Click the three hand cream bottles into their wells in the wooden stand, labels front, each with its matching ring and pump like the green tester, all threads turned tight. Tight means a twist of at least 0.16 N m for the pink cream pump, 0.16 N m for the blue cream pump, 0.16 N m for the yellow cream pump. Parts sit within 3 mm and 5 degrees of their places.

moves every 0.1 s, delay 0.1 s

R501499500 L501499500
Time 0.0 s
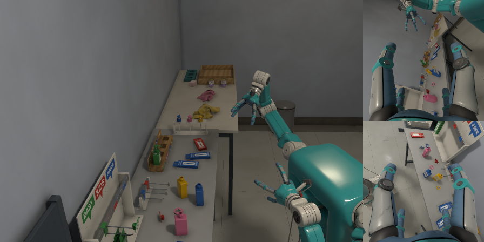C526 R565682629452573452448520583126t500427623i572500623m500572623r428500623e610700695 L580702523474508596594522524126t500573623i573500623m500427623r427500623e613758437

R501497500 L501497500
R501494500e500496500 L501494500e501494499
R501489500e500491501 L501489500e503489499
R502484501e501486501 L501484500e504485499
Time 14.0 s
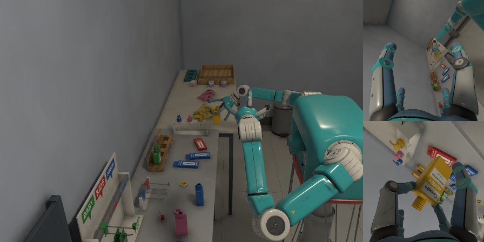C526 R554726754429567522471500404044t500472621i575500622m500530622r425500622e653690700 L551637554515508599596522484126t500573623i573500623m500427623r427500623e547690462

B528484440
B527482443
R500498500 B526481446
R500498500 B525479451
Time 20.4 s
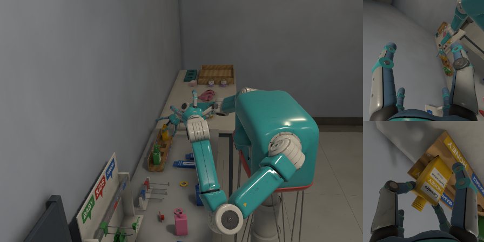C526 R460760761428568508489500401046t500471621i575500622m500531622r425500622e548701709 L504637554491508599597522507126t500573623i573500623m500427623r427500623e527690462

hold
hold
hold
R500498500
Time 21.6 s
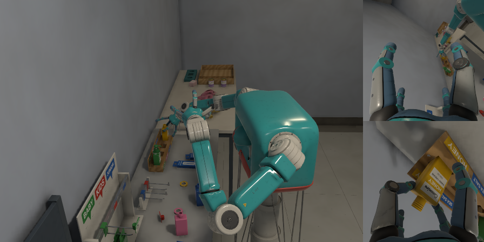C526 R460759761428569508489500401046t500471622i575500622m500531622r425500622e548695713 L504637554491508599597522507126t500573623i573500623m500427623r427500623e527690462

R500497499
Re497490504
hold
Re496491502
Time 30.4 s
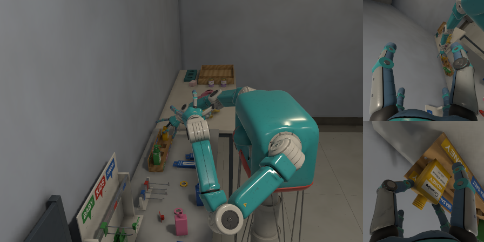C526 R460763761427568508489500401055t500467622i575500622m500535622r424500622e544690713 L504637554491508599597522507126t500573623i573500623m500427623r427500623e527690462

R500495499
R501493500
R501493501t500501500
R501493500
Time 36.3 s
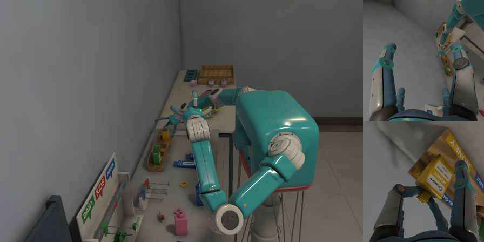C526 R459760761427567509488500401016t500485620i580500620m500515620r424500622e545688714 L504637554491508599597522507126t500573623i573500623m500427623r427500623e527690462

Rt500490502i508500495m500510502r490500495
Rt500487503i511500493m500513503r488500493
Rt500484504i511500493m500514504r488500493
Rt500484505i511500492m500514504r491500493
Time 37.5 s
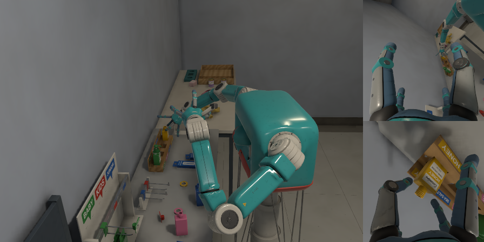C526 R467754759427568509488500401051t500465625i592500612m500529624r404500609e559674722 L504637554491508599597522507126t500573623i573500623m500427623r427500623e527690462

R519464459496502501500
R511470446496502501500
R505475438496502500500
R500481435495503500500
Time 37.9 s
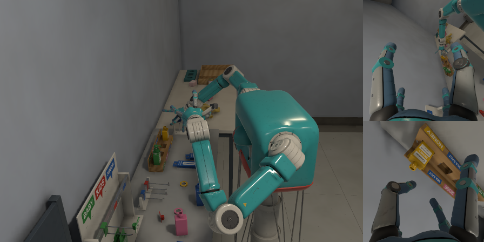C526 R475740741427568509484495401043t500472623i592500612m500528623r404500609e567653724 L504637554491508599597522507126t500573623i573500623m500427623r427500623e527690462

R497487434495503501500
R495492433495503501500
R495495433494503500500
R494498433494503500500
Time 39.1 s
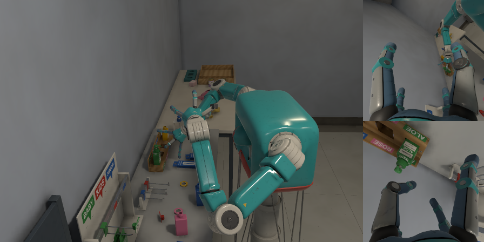C526 R471737660427568506471477407043t500472623i592500612m500528623r404500609e545681716 L504637554491508599597522507126t500573623i573500623m500427623r427500623e527690462

R501499492
hold
hold
hold
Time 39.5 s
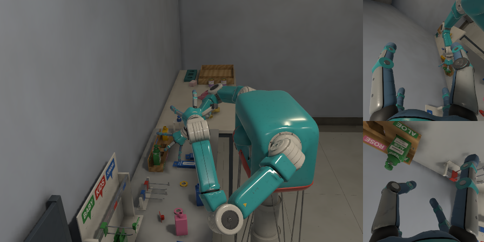C526 R471737657427568506471477407043t500472623i592500612m500528623r404500609e544682715 L504637554491508599597522507126t500573623i573500623m500427623r427500623e527690462

hold
hold
R500500501
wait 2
R502497500
R509490499
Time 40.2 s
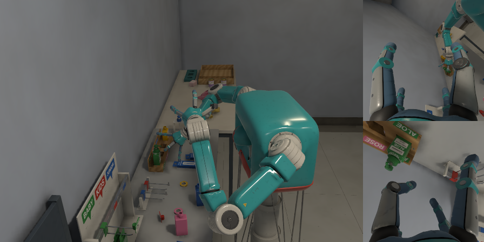C526 R471737657427568506471477407043t500472623i592500612m500528623r404500609e544682715 L504637554491508599597522507126t500573623i573500623m500427623r427500623e527690462

R516482497
R520475495497502501500
R519471490494503501500t500496500m500504500
R508473478488506501500t500488500m500513500
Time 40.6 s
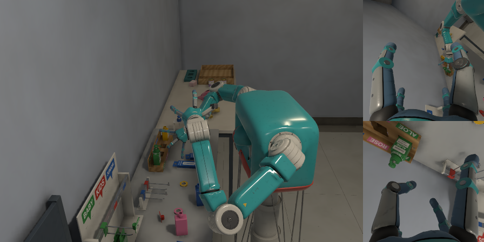C526 R477730655427568505470474408043t500472623i592500612m500528623r404500609e546677717 L504637554491508599597522507126t500573623i573500623m500427623r427500623e527690462

R492478465481509502500t500484500m500516500
R479486455473512501500
R471494451469514501500
R471500453471513500500e473538467
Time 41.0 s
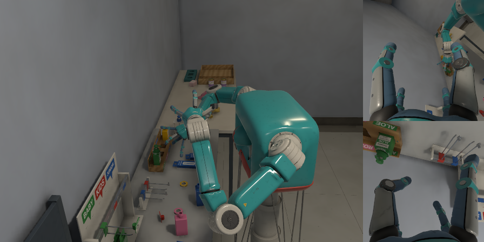C526 R473722639426567495457447427072t500457623i592500612m500542624r404500609e536690708 L504637554491508599597522507126t500573623i573500623m500427623r427500623e527690462

R474503457476510499500
R481503467483507499500
R488502478490504499500m500501500
R496500489495502499500
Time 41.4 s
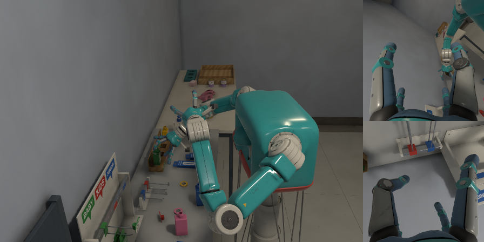C526 R463724622426565485447429453075t500456623i592500612m500544623r404500609e528700697 L504637554491508599597522507126t500573623i573500623m500427623r427500623e527690462

hold
hold
hold
B499500501
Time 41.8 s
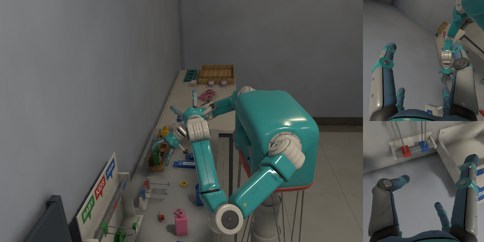C526 R462724621426565483446428456075t500456623i592500612m500544623r404500609e528701696 L504637554491508599597522507126t500573623i573500623m500427623r427500623e527690462

R500499500 B490500510
B476499525
B462499540
R507496499 B454500547
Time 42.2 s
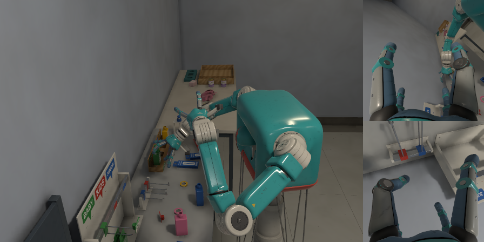C526 R468724615427565479449428453075t500456623i592500612m500544623r404500609e530701694 L514637551485508599597522513126t500573623i573500623m500427623r427500623e543690460

L504498500 B454501551
B462502549
B476503539
hold
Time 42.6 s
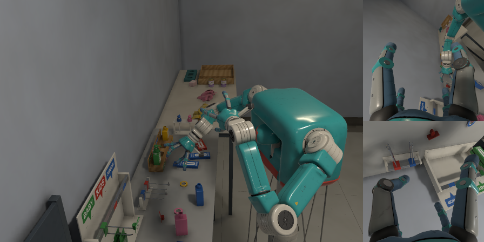C526 R482723605429565472454428448075t500456623i592500612m500544623r404500609e535701689 L534637545476508597595522522126t500573623i573500623m500427623r427500623e570690458

hold
R498500501 L497500501
hold
hold
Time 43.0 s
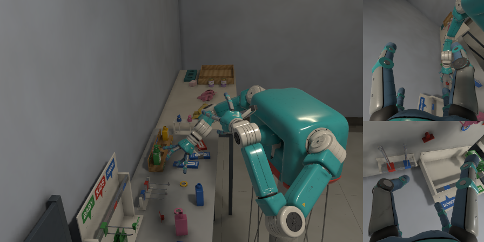C526 R481724602430565471455428447075t500456623i592500612m500544623r404500609e533701688 L534637544473508596594522524126t500573623i573500623m500427623r427500623e574690457

hold
hold
hold
hold
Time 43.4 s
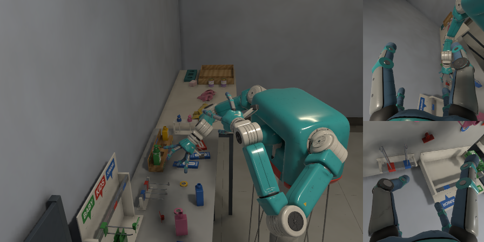C526 R481724602430565471455428447075t500456623i592500612m500544623r404500609e533701688 L534637544473508596594522524126t500573623i573500623m500427623r427500623e574690457

hold
R502503491494500497500 B500500500
R502508480488500494500
R503512470480499488500
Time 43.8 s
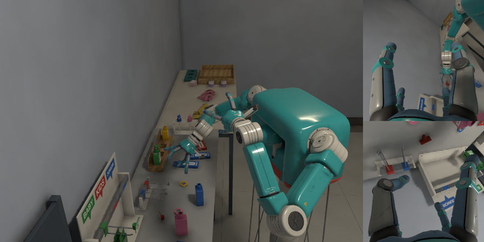C526 R482726598433566465452426453075t500455623i592500612m500544623r404500609e534703686 L535637544473508596594522524126t500573623i573500623m500427623r427500623e574690457

R504515464474499482500
R503517464473500477500
R503518467475500474500
R502520469478500470500
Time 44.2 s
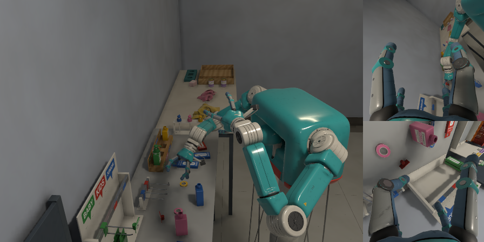C526 R484733582455567440428434480075t500455623i592500612m500544623r404500609e536712679 L534637544473508596594522524126t500573623i573500623m500427623r427500623e574690457

R502523470482500468500
R501525470486500466500
R502527471490500466500
R502525473495500470500
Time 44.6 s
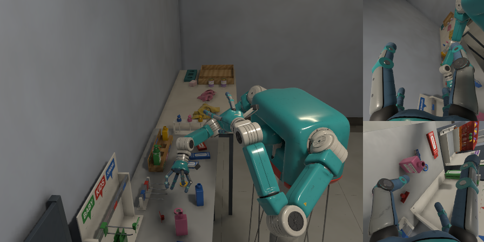C526 R486745569489567427404474491075t500455623i592500612m500544623r404500609e533714667 L534637544473508596594522524126t500573623i573500623m500427623r427500623e574690457

R502523477498499476500
R502517483500499485500
R502511490500500492500
R502505495
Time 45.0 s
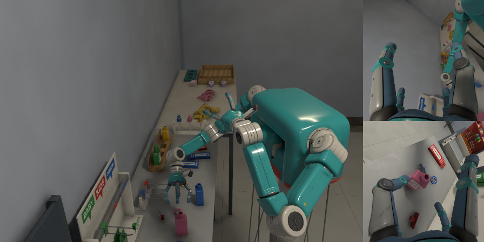C526 R487753561507567426401499490075t500455623i592500612m500544623r404500609e531715655 L534637544473508596594522524126t500573623i573500623m500427623r427500623e574690457

R501502497500500499500
hold
hold
hold
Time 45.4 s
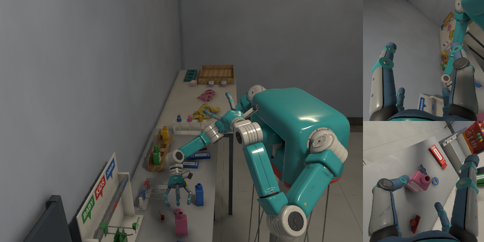C526 R487754560508567426401500490075t500455623i592500612m500544623r404500609e531715654 L534637544473508596594522524126t500573623i573500623m500427623r427500623e574690457

hold
hold
R503506494501499500500
R505512489
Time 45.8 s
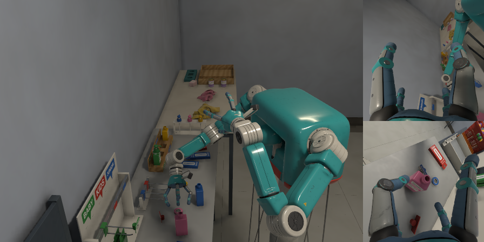C526 R487755559508567426401500489075t500455623i592500612m500544623r404500609e531715653 L534637544473508596594522524126t500573623i573500623m500427623r427500623e574690457

R504513487500499500500
R503511489500499500500
R502511489
R502512489t500504500m500496500
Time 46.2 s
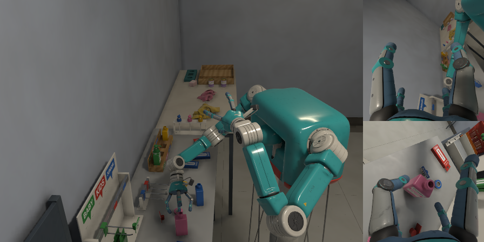C526 R488761554509567426401500488075t500455623i592500612m500544623r404500609e531716647 L534637544473508596594522524126t500573623i573500623m500427623r427500623e574690457

R502512488t500512500m500488500
R502511489t500512500
R502506494t500512500m500488500
R501501498t500505499m500493498
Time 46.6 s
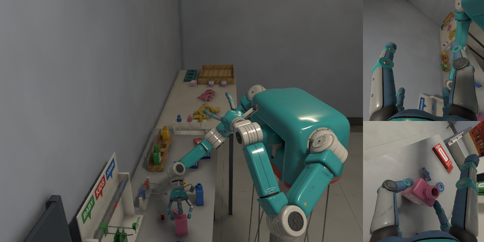C526 R489765550509567426401500488053t500467623i592500612m500534624r404500609e532717642 L534637544473508596594522524126t500573623i573500623m500427623r427500623e574690457

Rt500519493i502500498m500472489r502500501
Rt500533481i499500500m500454469r504500503
R501498500t500541470i497500502m500448453r506500505
Ri496500503m500449454r505500504
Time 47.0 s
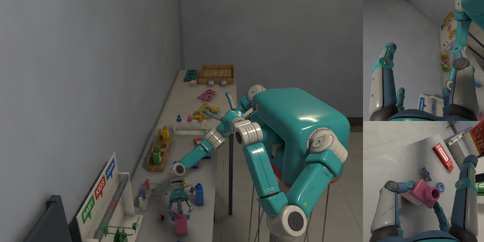C526 R489766550509567427401500488045t500471622i589500615m500530622r410500614e532717642 L534637544473508596594522524126t500573623i573500623m500427623r427500623e574690457

Rt500540471i497500502m500449454r504500503
Rt500539472r503500502
Rt500538473
Ri501500499r501500501
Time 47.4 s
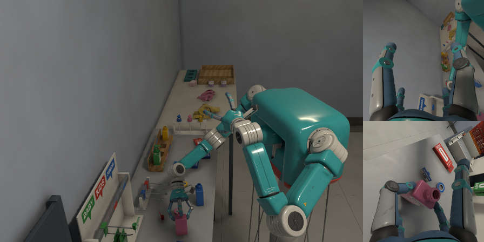C526 R489766550509567427401500488044t500472621i583500619m500530622r416500618e532717642 L534637544473508596594522524126t500573623i573500623m500427623r427500623e574690457

hold
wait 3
R501497500
hold
hold
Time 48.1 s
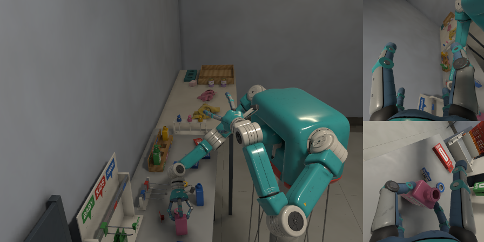C526 R489765550509567427401500488044t500472621i581500620m500530622r415500618e532717642 L534637544473508596594522524126t500573623i573500623m500427623r427500623e574690457

hold
R501486501
R501472502500501500500
R503456507500504500500
R506446514500508500500e494492534
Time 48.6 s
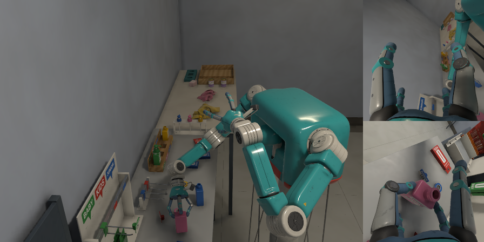C526 R489758550508567427401500489044t500472621i581500620m500530622r415500618e530715647 L534637544473508596594522524126t500573623i573500623m500427623r427500623e574690457

R509443524499511500500
R511446532499512500500
R512450539499512500500
R512453543500513500500
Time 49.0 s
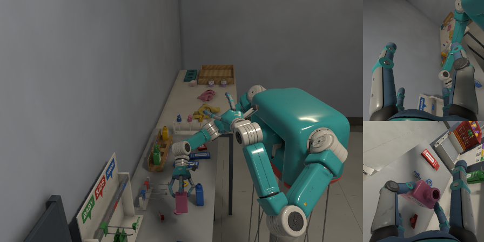C526 R492735562495567426400500506044t500472621i581500620m500530622r415500618e530712665 L534637544473508596594522524126t500573623i573500623m500427623r427500623e574690457

R511457547500514500500
R509460549499515500500
R508464552499516500500
R507468554500516500500
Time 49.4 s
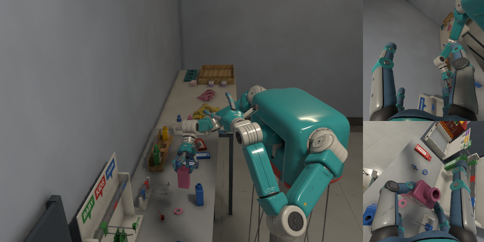C526 R494718582479567429404499528044t500472621i581500620m500530622r415500618e535708684 L534637544473508596594522524126t500573623i573500623m500427623r427500623e574690457

R505472555500516500500
R502475557500517500500
R500479559500518500500
R498483560500518500500
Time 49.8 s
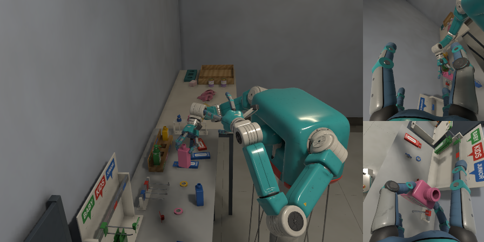C526 R495707607461567437414499551044t500472621i581500620m500530622r415500618e546701701 L534637544473508596594522524126t500573623i573500623m500427623r427500623e574690457

R496487560500518500500
R493491560500518501500
R490495560500518501500
R488499561500518500500
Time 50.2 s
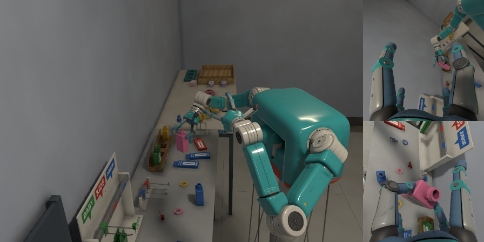C526 R491703633446567449431499572044t500472621i581500620m500530622r415500618e562695714 L534637544473508596594522524126t500573623i573500623m500427623r427500623e574690457

R486504560500518500500
R484508559500518501500m500449453
R482512557500518501500
R481515556500518500500
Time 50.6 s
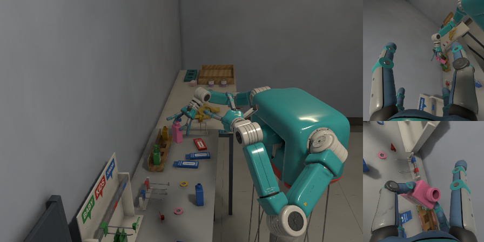C526 R484706659434566465453499588044t500472621i581500620m500530622r415500618e574696718 L535637544473508596594522524126t500573623i573500623m500427623r427500623e574690457

R480519554500518500500
R478523552501517500500
R477527550501516500500
R476530547500515501500
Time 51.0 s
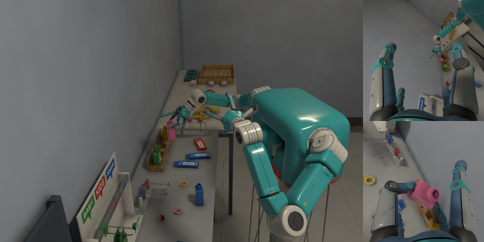C526 R474715683428567484477498597044t500472621i581500620m500530622r415500618e576701716 L535637544473508596594522524126t500573623i573500623m500427623r427500623e574690457

R476534544500515501500
R477537541500515500500
R478541537500514500500
R479544532501512500500e485516484
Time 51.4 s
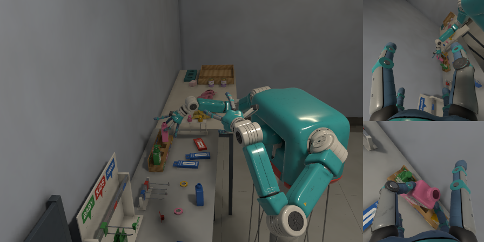C526 R463731702426567500498499600044t500472621i581500620m500530622r415500618e572708711 L534637544473508596594522524126t500573623i573500623m500427623r427500623e574690457

R484543523501510500500e487515484
R489537514500508501500e490514485
R495527506500505501500
R499517502
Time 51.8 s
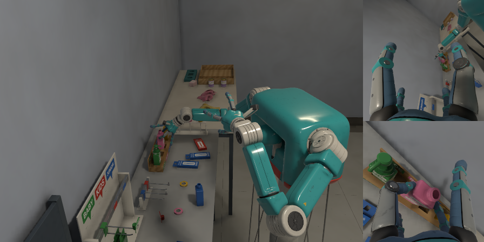C526 R457749711426567510512498599045t500472621i581500620m500530622r415500618e568714705 L534637544473508596594522524126t500573623i573500623m500427623r427500623e574690457

R500508500500501500500
R500504500
hold
hold
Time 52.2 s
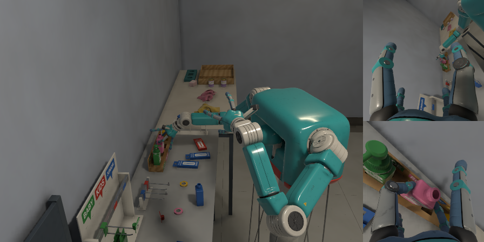C526 R456754711426566511513498599045t500472621i581500620m500531622r415500618e568715703 L534637544473508596594522524126t500573623i573500623m500427623r427500623e574690457

hold
R500502500
R499506500500499500500
R498508500
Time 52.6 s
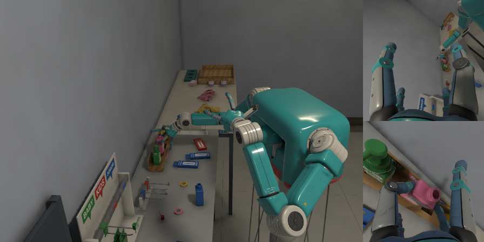C526 R456755711426567511513498599046t500472621i581500620m500531622r415500618e567715703 L534637544473508596594522524126t500573623i573500623m500427623r427500623e574690457

R498507500
R500506500
R501505500
R501505500
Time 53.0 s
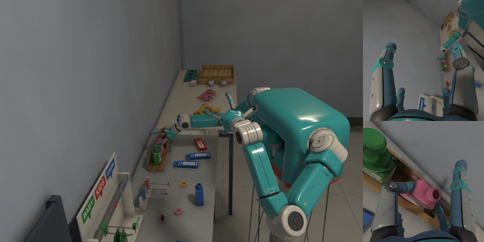C526 R455758711426567510512498599046t500472621i581500620m500532622r415500618e566716701 L534637544473508596594522524126t500573623i573500623m500427623r427500623e574690457

R501506500
hold
hold
hold
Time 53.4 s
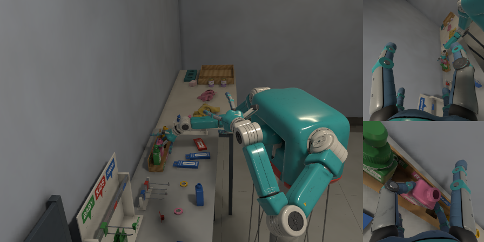C526 R455761711426567510512498599046t500472621i581500620m500532622r415500618e566717701 L534637544473508596594522524126t500573623i573500623m500427623r427500623e574690457

R501499500
R501502500
R501504500
R501504500
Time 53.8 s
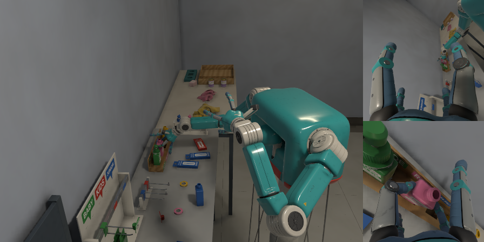C526 R455762711426567510512498599046t500472621i581500620m500532622r415500618e566717700 L534637544473508596594522524126t500573623i573500623m500427623r427500623e574690457

R501504500
R501504500
R500504500
R501504500t500538474m500447452
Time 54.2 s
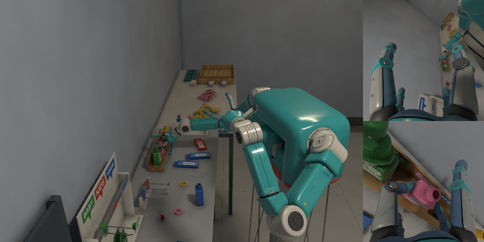C526 R455764711426566510512498599046t500472621i581500620m500532622r415500618e566718700 L534637544473508596594522524126t500573623i573500623m500427623r427500623e574690457

R502505500
R502507500
R502510500
R502512500500500499500
